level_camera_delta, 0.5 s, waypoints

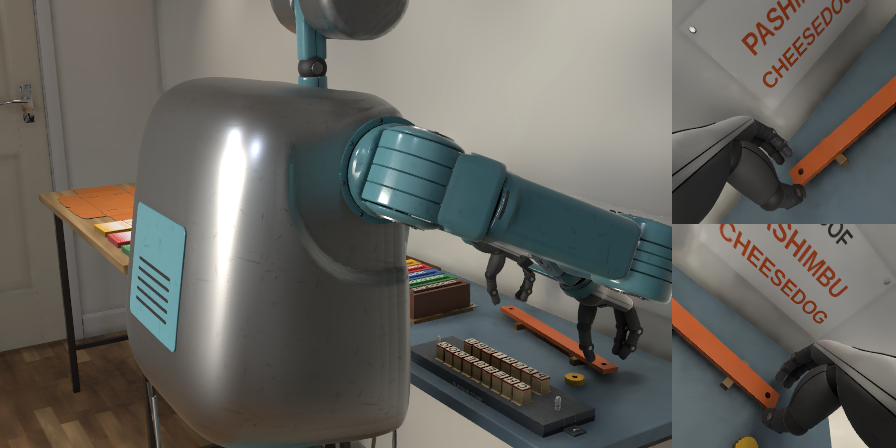R 421 545 1292, 2 100 0, 94 -2 34, 40, tips 15 19 124, 24 74 126, 6 74 126. L 322 544 1577, 3 100 1, -94 3 -33, 40, tips 15 -19 124, 24 -74 125, 6 -74 125. Base. Camera 589, -1 24 97, 100 3 0

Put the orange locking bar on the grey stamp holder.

R502524503500500500501t500500500i500500499m500501499 L503524499500500500499t500500500i500501500m500500500 B500500500
